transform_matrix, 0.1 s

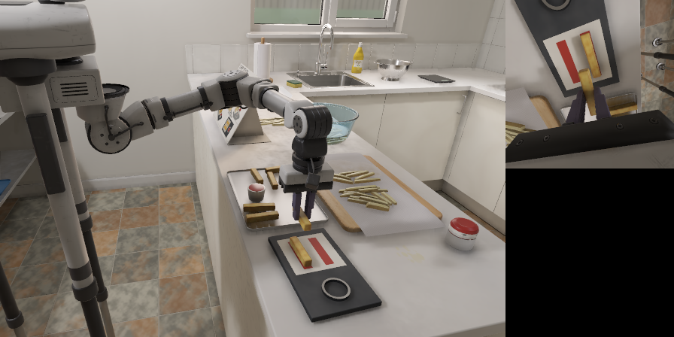R 616 -377 85, 0 1 -100, -98 21 0, 17. Base. Camera 218 -952 542, 38 81 -45, 91 -41 3
matrix: -0.214 -0.977 -0.002 0.616 -0.977 0.214 0.009 -0.377 -0.009 0.004 -1.000 0.085; gripper: 0.017
base: 0.000 0.000 0.000

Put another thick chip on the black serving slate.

matrix: -0.162 -0.987 0.004 0.634 -0.987 0.162 0.003 -0.418 -0.004 -0.003 -1.000 0.068; gripper: 0.015
